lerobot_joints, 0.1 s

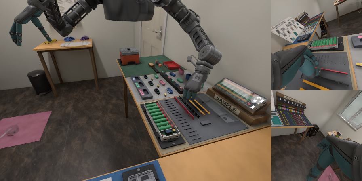R joints 49 18 -50 111 22 -104 54, 529 -36 313, 0 0 -100, 100 0 0, 96, tips 15 -12 123, 21 106 124, 4 106 125, -13 107 122. L joints -63 11 51 116 79 -50 -46, 118 542 59, -2 -7 -100, -100 -9 3, 1, tips 16 -34 122, 17 -58 123, 6 -43 73, -10 -40 65. Torso joints 456. Base. Camera 659 715 431, -61 -58 -53, -69 73 0
{"right_j1.pos": 49.1, "right_j2.pos": 18.1, "right_j3.pos": -49.5, "right_j4.pos": 111.3, "right_j5.pos": 21.6, "right_j6.pos": -104.4, "right_j7.pos": 54.3, "right_grip.pos": 100, "right_thumb_x.pos": 14.9, "right_thumb_y.pos": -12.0, "right_thumb_z.pos": 123.1, "right_index_x.pos": 21.1, "right_index_y.pos": 105.6, "right_index_z.pos": 124.2, "right_middle_x.pos": 3.9, "right_middle_y.pos": 106.3, "right_middle_z.pos": 125.3, "right_ring_x.pos": -12.5, "right_ring_y.pos": 106.7, "right_ring_z.pos": 121.6, "left_j1.pos": -62.6, "left_j2.pos": 10.8, "left_j3.pos": 50.8, "left_j4.pos": 115.6, "left_j5.pos": 78.6, "left_j6.pos": -50.0, "left_j7.pos": -45.8, "left_grip.pos": 1, "left_thumb_x.pos": 16.1, "left_thumb_y.pos": -34.5, "left_thumb_z.pos": 122.0, "left_index_x.pos": 16.7, "left_index_y.pos": -58.5, "left_index_z.pos": 122.7, "left_middle_x.pos": 6.4, "left_middle_y.pos": -43.2, "left_middle_z.pos": 73.1, "left_ring_x.pos": -9.9, "left_ring_y.pos": -40.3, "left_ring_z.pos": 64.7, "t1.pos": 455.9, "forward.pos": 0.0, "left.pos": 0.0, "turn_left.pos": 0.0}

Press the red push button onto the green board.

{"right_j1.pos": 49.0, "right_j2.pos": 18.1, "right_j3.pos": -49.6, "right_j4.pos": 111.3, "right_j5.pos": 21.6, "right_j6.pos": -104.4, "right_j7.pos": 54.3, "right_grip.pos": 100, "right_thumb_x.pos": 14.9, "right_thumb_y.pos": -12.0, "right_thumb_z.pos": 123.1, "right_index_x.pos": 21.1, "right_index_y.pos": 105.6, "right_index_z.pos": 124.2, "right_middle_x.pos": 3.9, "right_middle_y.pos": 106.3, "right_middle_z.pos": 125.3, "right_ring_x.pos": -12.6, "right_ring_y.pos": 106.7, "right_ring_z.pos": 121.6, "left_j1.pos": -62.5, "left_j2.pos": 7.1, "left_j3.pos": 54.7, "left_j4.pos": 112.0, "left_j5.pos": 89.0, "left_j6.pos": -63.5, "left_j7.pos": -70.1, "left_grip.pos": 6, "left_thumb_x.pos": 15.1, "left_thumb_y.pos": -25.5, "left_thumb_z.pos": 125.0, "left_index_x.pos": 14.7, "left_index_y.pos": -68.5, "left_index_z.pos": 125.7, "left_middle_x.pos": 6.4, "left_middle_y.pos": -43.2, "left_middle_z.pos": 74.1, "left_ring_x.pos": -9.9, "left_ring_y.pos": -40.3, "left_ring_z.pos": 65.7, "t1.pos": 456.4, "forward.pos": -0.1, "left.pos": -0.1, "turn_left.pos": 0.0}
